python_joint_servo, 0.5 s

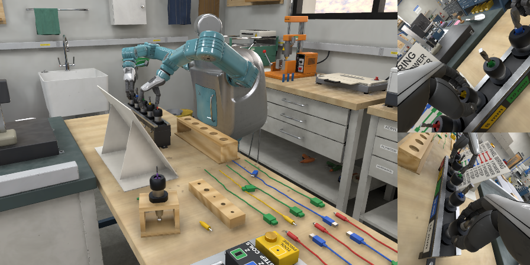R joints 124 66 -105 118 108 -54 -11, 464 -208 150, 0 0 -100, 50 87 0, 32, tips 14 24 124, 24 72 125, 7 71 125. L joints 132 26 -109 124 72 -70 93, 464 48 149, 0 1 -100, -99 17 0, 32, tips 16 -23 124, 24 -70 125, 6 -71 125. Torso joints 235. Base. Camera 964 1361 521, -47 -82 -34, -87 50 0
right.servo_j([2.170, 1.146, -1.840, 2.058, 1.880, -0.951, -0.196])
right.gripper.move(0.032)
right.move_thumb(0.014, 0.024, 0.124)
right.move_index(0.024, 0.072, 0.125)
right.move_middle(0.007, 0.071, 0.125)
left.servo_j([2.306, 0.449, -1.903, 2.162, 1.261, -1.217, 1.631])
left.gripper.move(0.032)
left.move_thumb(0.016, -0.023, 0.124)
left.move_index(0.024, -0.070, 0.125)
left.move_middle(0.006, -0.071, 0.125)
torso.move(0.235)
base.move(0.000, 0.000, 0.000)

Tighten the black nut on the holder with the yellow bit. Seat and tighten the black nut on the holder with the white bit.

right.servo_j([2.303, 1.058, -1.936, 2.327, 1.247, -1.178, 1.165])
right.gripper.move(0.018)
right.move_thumb(0.018, 0.048, 0.117)
right.move_index(0.022, 0.058, 0.122)
right.move_middle(0.006, 0.059, 0.121)
left.servo_j([2.177, 0.667, -1.851, 2.036, 1.629, -0.802, 0.379])
left.gripper.move(0.018)
left.move_thumb(0.016, -0.048, 0.117)
left.move_index(0.022, -0.058, 0.122)
left.move_middle(0.006, -0.058, 0.121)
